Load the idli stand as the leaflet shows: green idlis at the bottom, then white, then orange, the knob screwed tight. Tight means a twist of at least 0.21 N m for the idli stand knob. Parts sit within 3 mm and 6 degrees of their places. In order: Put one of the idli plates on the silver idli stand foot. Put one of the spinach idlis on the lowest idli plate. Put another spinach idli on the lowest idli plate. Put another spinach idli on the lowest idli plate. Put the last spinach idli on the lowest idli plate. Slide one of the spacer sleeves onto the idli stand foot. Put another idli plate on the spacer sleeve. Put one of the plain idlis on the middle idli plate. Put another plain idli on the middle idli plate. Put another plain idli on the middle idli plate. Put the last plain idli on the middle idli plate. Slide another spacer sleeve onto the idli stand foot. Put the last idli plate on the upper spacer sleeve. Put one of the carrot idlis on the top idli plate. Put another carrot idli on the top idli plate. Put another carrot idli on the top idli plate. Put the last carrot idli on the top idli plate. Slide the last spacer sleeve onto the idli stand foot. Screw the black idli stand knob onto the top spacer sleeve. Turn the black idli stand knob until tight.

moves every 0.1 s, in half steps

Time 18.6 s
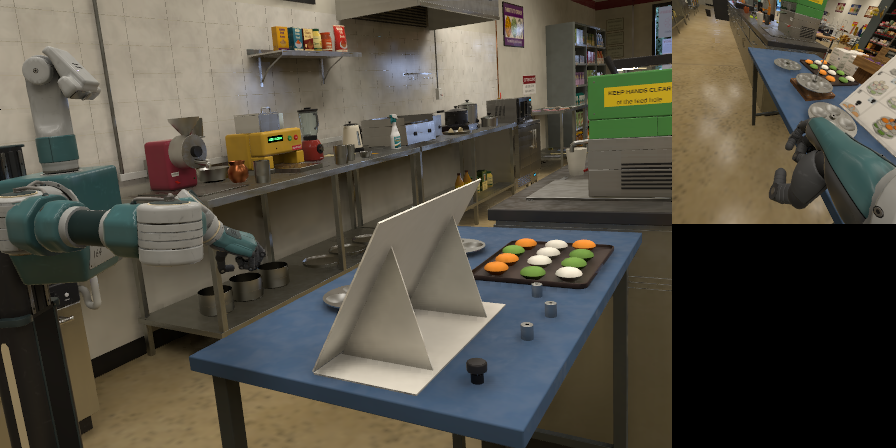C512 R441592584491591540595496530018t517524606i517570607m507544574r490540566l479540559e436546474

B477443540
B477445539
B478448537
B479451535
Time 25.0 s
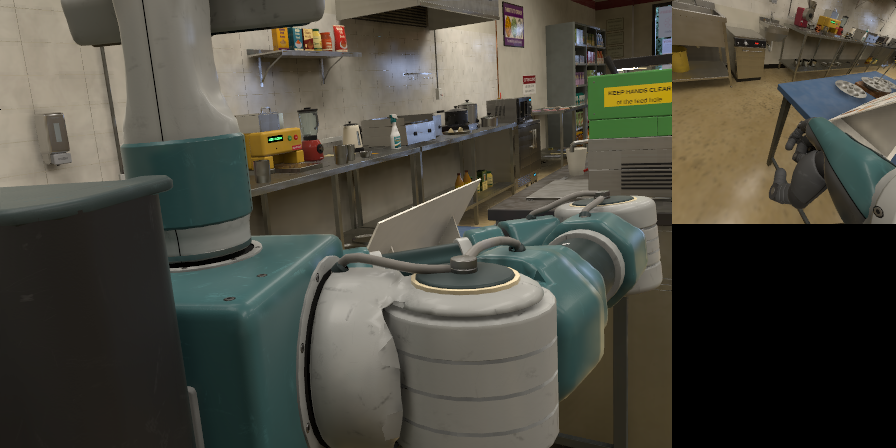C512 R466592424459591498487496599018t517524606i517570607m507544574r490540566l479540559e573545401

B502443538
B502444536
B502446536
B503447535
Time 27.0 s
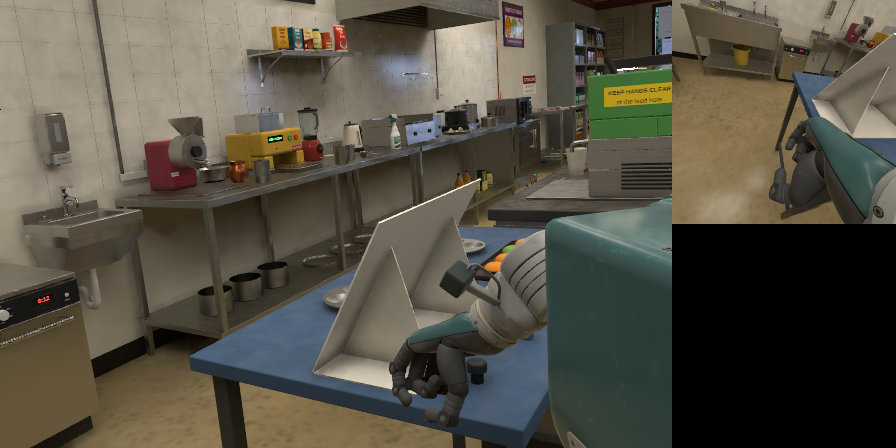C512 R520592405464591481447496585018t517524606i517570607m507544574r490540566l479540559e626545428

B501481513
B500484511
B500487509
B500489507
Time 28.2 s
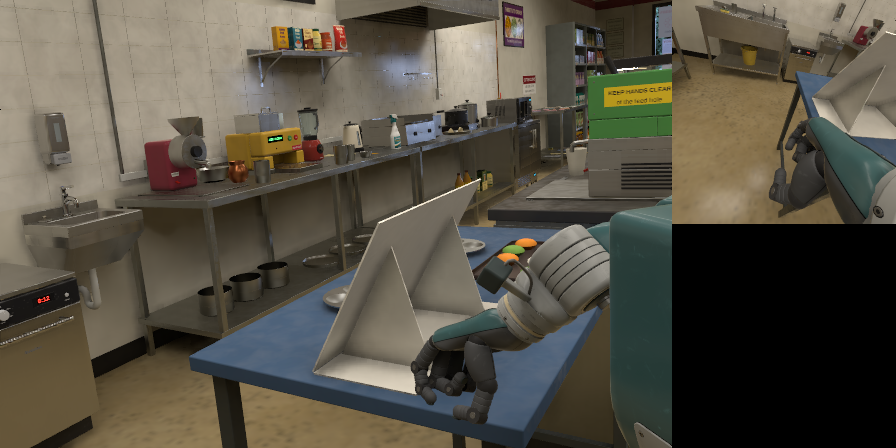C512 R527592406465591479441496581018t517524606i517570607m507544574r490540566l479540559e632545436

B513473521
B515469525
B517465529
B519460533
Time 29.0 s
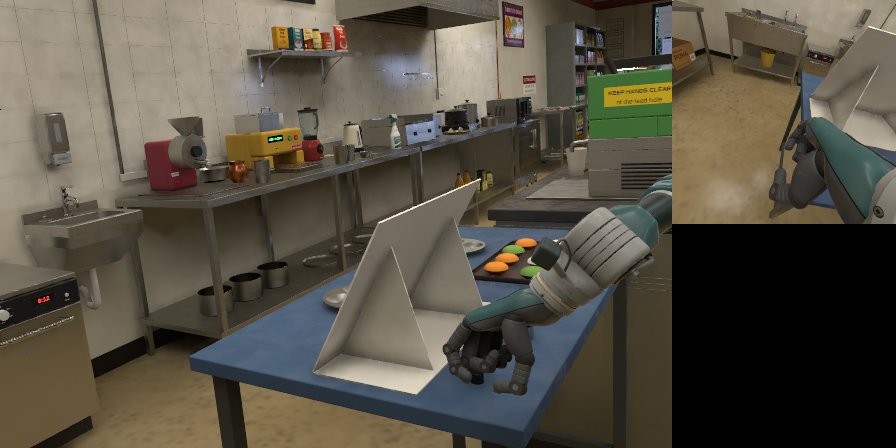C512 R540592417469591473428496570018t517524606i517570607m507544574r490540566l479540559e638545468

B528445545
B529444547
B529442548
B530441549
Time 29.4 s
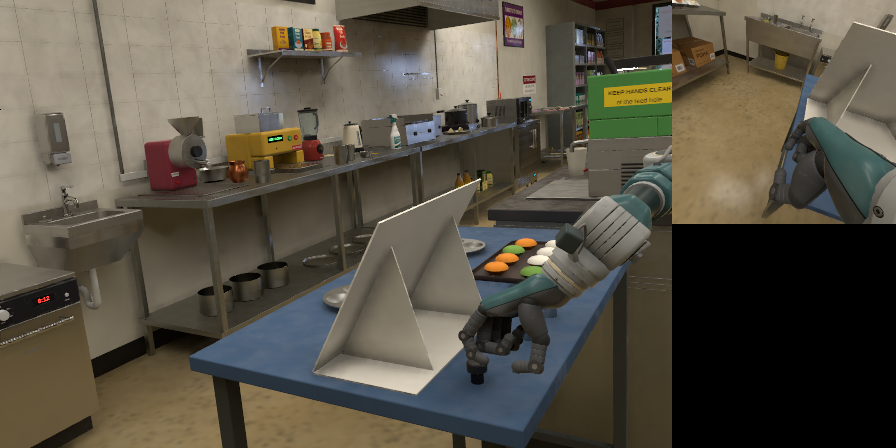C512 R550592430474591469418496557018t517524606i517570607m507544574r490540566l479540559e639545492

B530441549
B530442549
B529443548
B528444546
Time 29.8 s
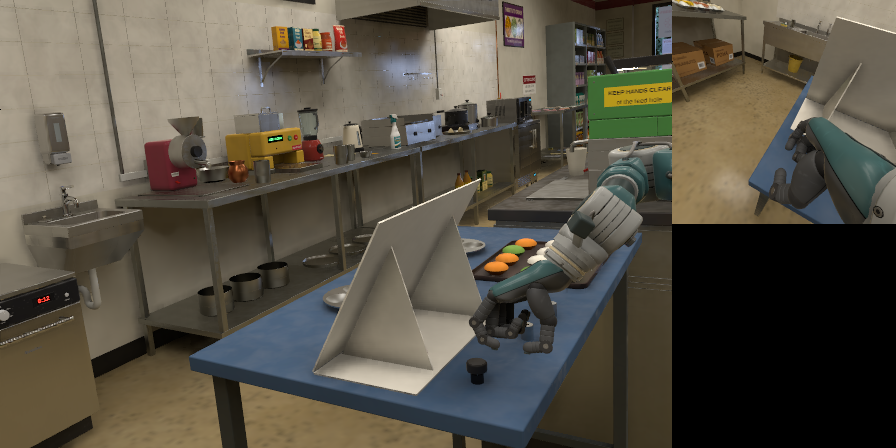C512 R557592442479591465411496545018t517524606i517570607m507544574r490540566l479540559e635545517

B527446545
B526448543
B525451541
B523454538
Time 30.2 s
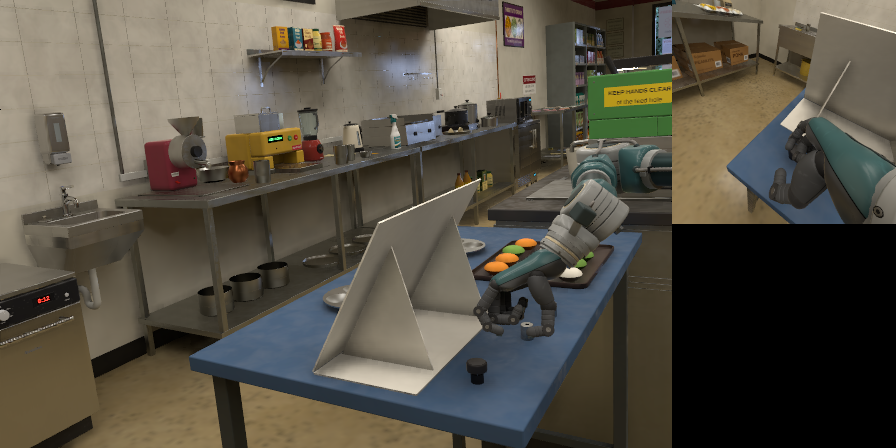C512 R561592453483591463406496534018t517524606i517570607m507544574r490540566l479540559e629545539

B521458535
B518462531
B516466528
B514471524
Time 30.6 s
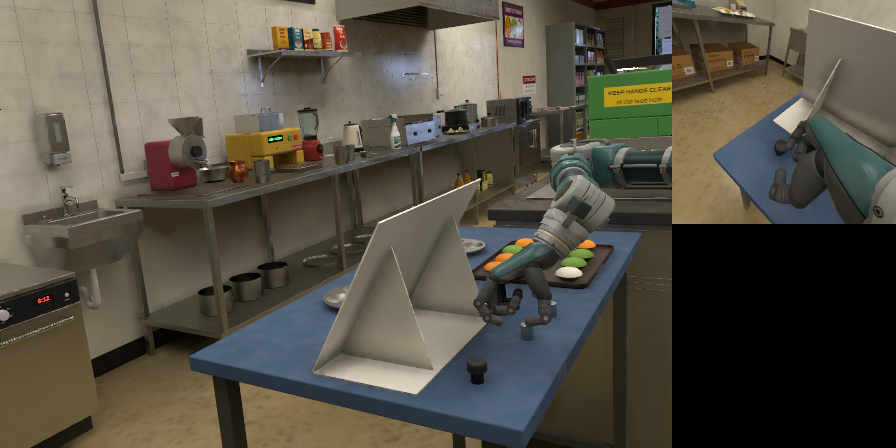C512 R564592464487591461403496523018t517524606i517570607m507544574r490540566l479540559e623545554

B511476520
B509481515
B506487511
B504492506
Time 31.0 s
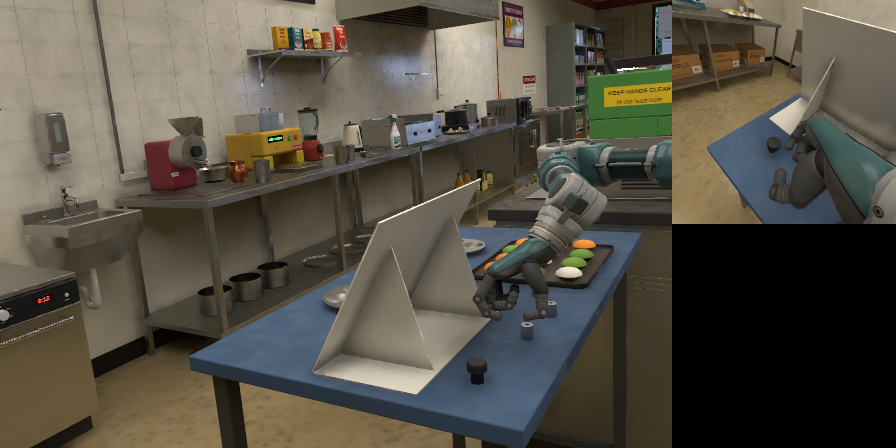C512 R565592468489591461402496518018t517524606i517570607m507544574r490540566l479540559e619545562

hold
hold
hold
hold
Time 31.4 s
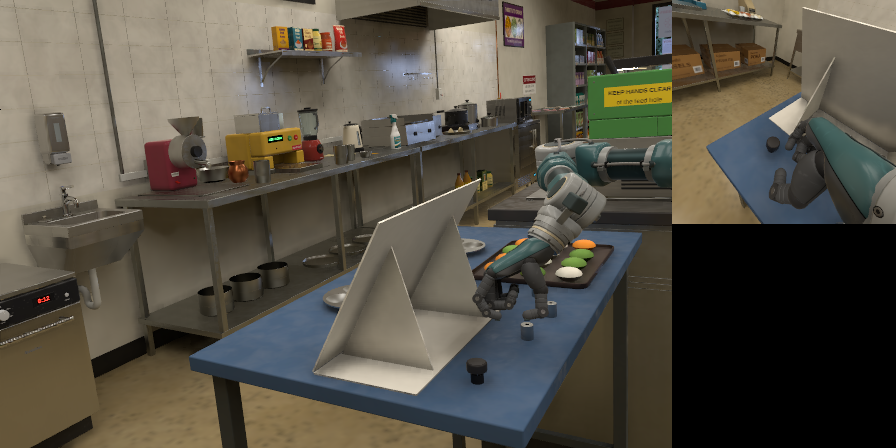C512 R565592469490591461402496518018t517524606i517570607m507544574r490540566l479540559e619545563

hold
Ri500500501
Rt500497506i499505508
Rt501486515i498517516
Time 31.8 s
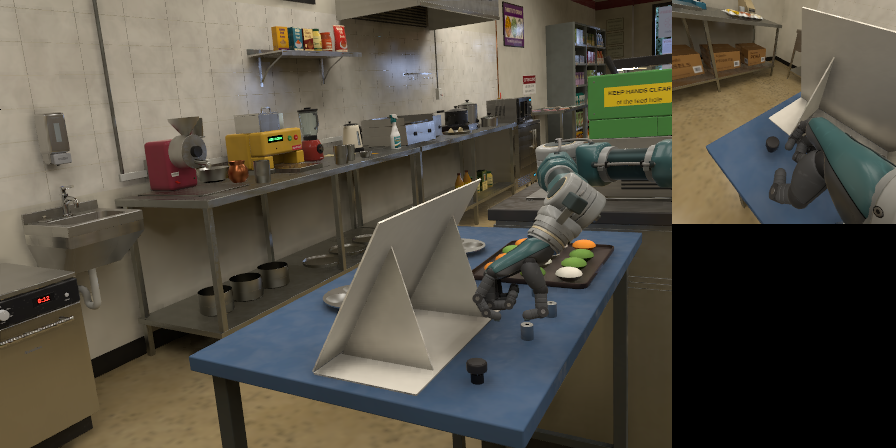C512 R565592469490591461402496518019t517523608i517571611m507544574r490540566l479540559e619545563

Rt499474517i498529515
Rt500471510i500527506
Rt499478502
Rt498489499i501505499
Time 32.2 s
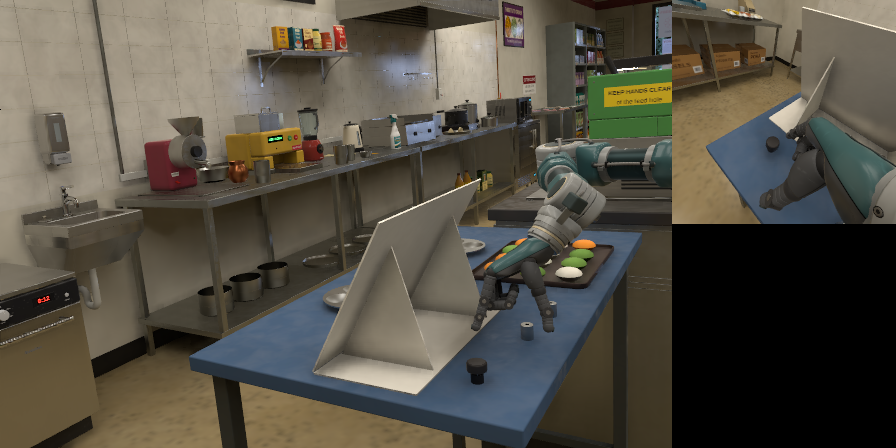C512 R565592469490591461402496518063t517495624i515602625m507544574r490540566l479540559e619545563

hold
hold
hold
hold
hold
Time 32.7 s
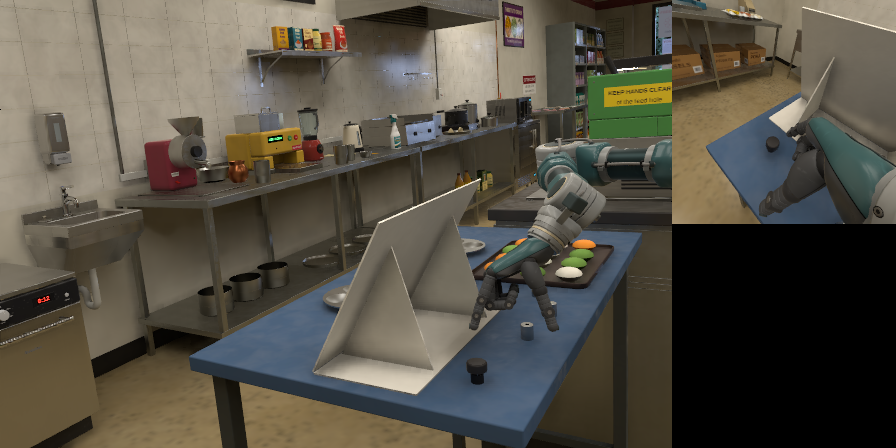C512 R565592469490591461402496518072t515488623i515605624m507544574r490540566l479540559e619545563

R500474497t500509501i500490501
R501446498501502498500t500514501i500485501
R503420502505506496500t500515501i500485501
R505408509510512493500t500505500i500494500
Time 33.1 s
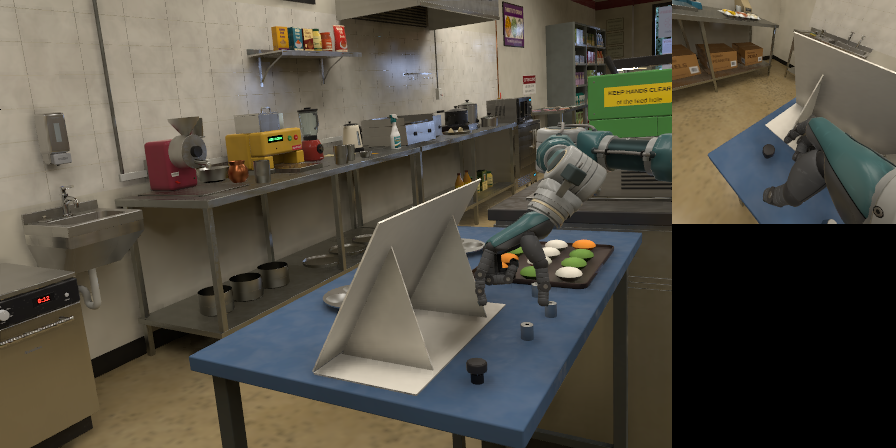C512 R565579470490592463402498521049t515503624i516589625m507544574r490540566l479540559e619537563

R512418530516516489500t500502500
R524442554521520486500t500506500i500494500m500500499
R533476576522522484500t499503500i499499500m499500500
R540506586522524484500t500503500i500496500
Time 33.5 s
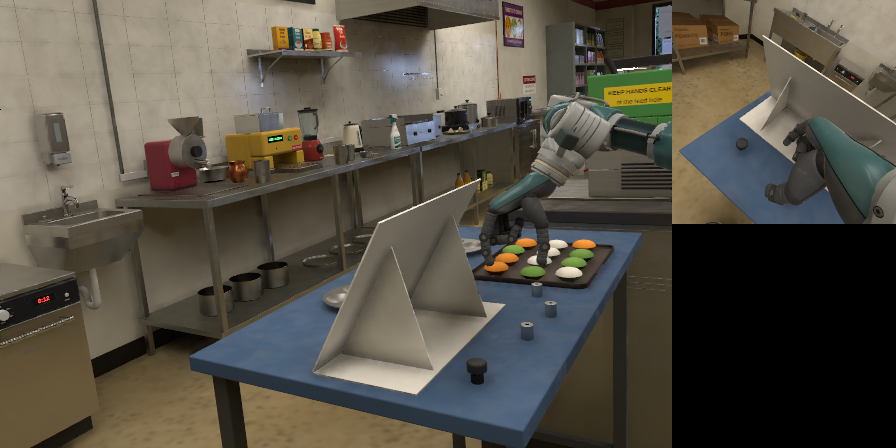C512 R571570484495597478407503536044t515506624i515586625m506544574r490540566l479540559e623523563

R540518589525526484500t500499500i500502500m500500501
R537518586525526484500t500499500
R537518584526526482500t499500500e536482515
R539520583525526481500t499500500e536484515
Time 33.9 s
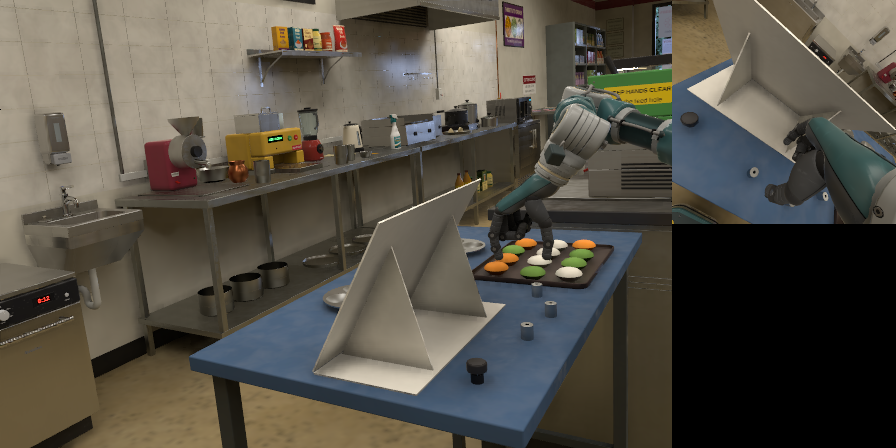C512 R580574504505600496416506554045t515506624i515587625m506544575r490540566l479540559e632519567

R539520583525526484500t500501500
R540520586525526484500t501500500
R540520589525524484500e541486512
R541520592523524483500e547482511
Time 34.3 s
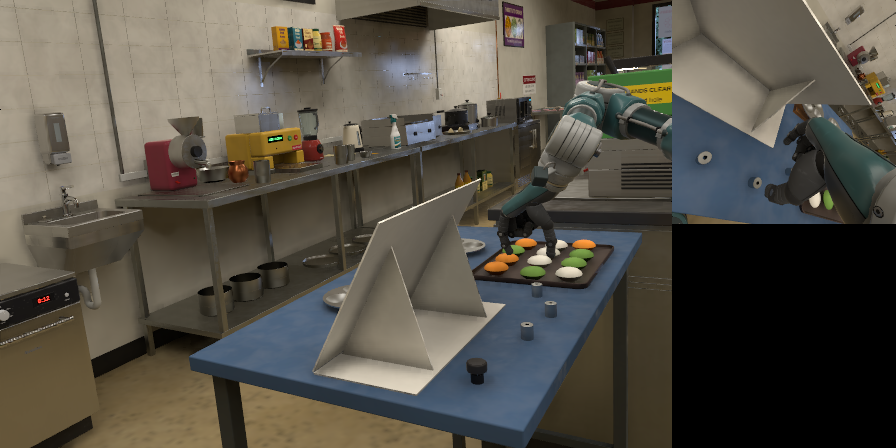C512 R588578521516598509427505568045t515506624i515587625m506544575r490540566l479540559e640517570

R542520593522524484500e548504517
R544520594521522486500e553522523
R543520596519516489500e566526526
R540520596513512493500e580526524
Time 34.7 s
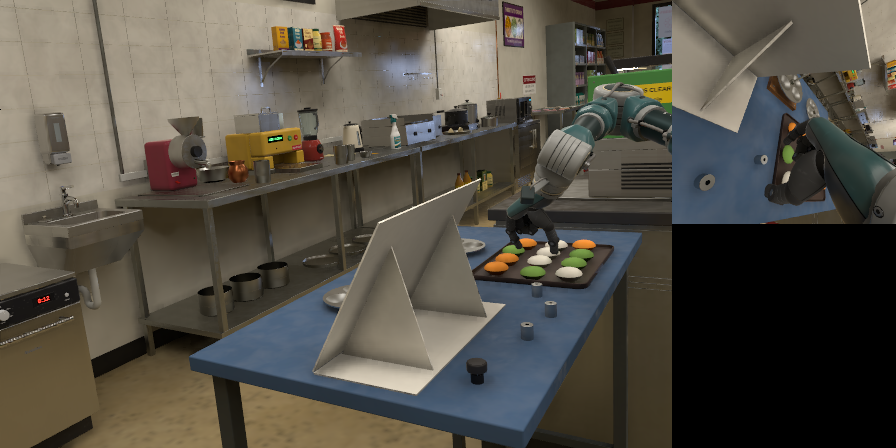C512 R599583545529594520440501580045t515506624i515587625m506544575r490540566l479540559e653520575

R541520597508506496500e600530521
R541518597504502498500
R537518599
R528522598
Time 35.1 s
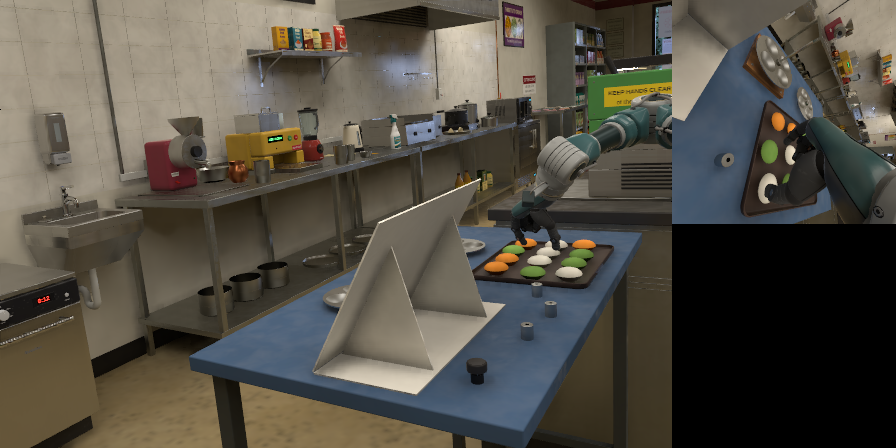C512 R607587568531593522441501581045t515506624i515587625m506544575r490540566l479540559e675527578

R513532591
R499544577
R493552548
R497550518
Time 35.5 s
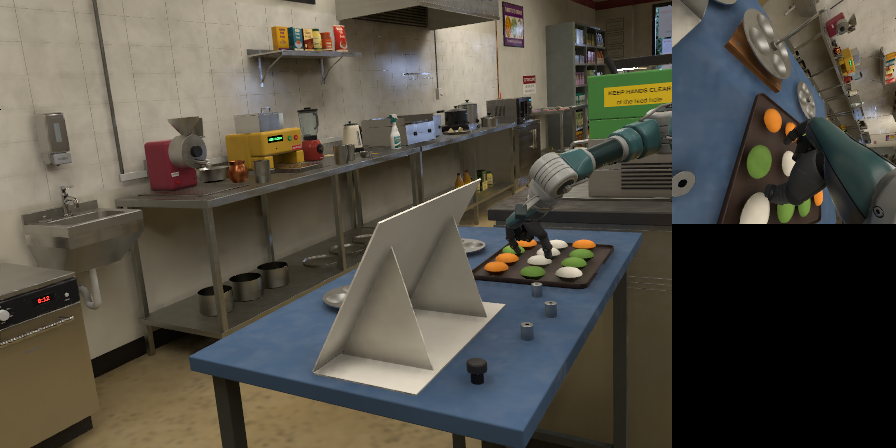C512 R607597582531593522441501581045t515506624i515587625m506544575r490540566l479540559e684533578

R499530502
hold
hold
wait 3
R498498496
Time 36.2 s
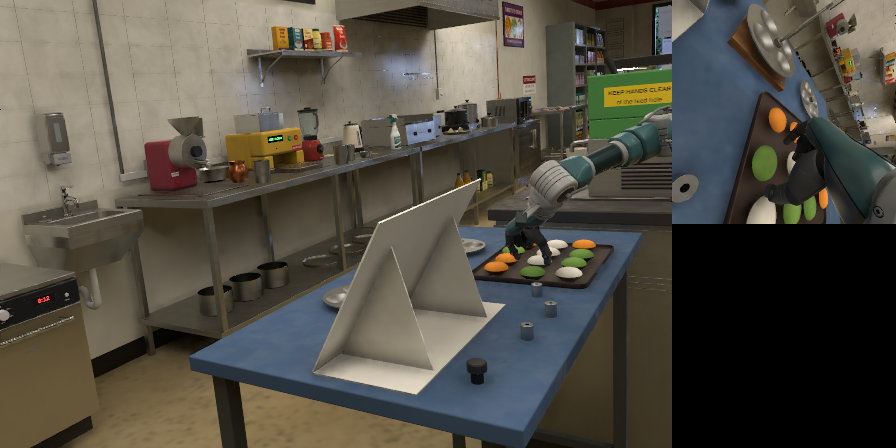C512 R607599582530593522441500581045t515506624i515587625m506544575r490540566l479540559e684534578

hold
R500498497
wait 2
R501518498
R501536498e496502502
